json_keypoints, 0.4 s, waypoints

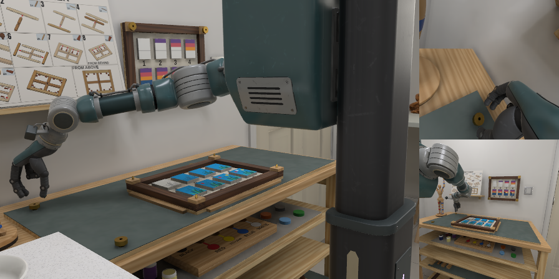R 652 244 58, 0 -1 -100, 86 50 0, 40, tips 15 19 125, 23 74 125, 7 74 126, -10 40 66, -22 39 59. Base. Camera -322 611 357, 68 -71 -19, -73 -69 -4
{"arm": {"points": [651.8, 245.2, 177.9, 626.0, 229.0, 57.9, 678.0, 259.4, 57.8], "thumb": [15.1, 18.9, 124.6], "index": [23.3, 74.3, 125.1], "middle": [6.5, 74.1, 125.5], "ring": [-10.2, 40.4, 66.0], "little": [-21.6, 39.0, 59.3]}, "base": [0.0, 0.0, 0.000]}

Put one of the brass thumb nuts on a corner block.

{"arm": {"points": [651.3, 245.4, 163.0, 629.8, 231.8, 43.1, 673.2, 257.1, 42.9], "thumb": [15.1, 24.8, 124.0], "index": [23.3, 72.1, 125.1], "middle": [6.5, 70.3, 124.9], "ring": [-10.2, 40.4, 65.1], "little": [-20.8, 39.0, 58.4]}, "base": [0.0, 0.8, 0.000]}
